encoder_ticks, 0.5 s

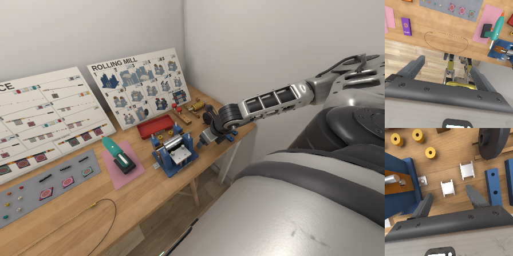R joints 89 89 -122 135 -136 55 63, 330 -325 21, 38 0 -93, -1 -100 0, 80. L joints 136 51 -102 111 -54 102 -119, 342 207 352, 0 0 -100, 0 -100 0, 110. Torso joints 390. Base. Head -40 46. Camera 102 -52 464, 53 -45 -72, -64 -77 0
3058,3055,660,3587,497,2676,2759,80,3598,2632,887,3313,1429,3214,693,110,390,0,0,2048,1592,2572

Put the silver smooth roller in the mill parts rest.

3112,3083,736,3623,637,2773,2684,80,3598,2632,887,3313,1429,3214,693,110,390,0,0,2048,1593,2572
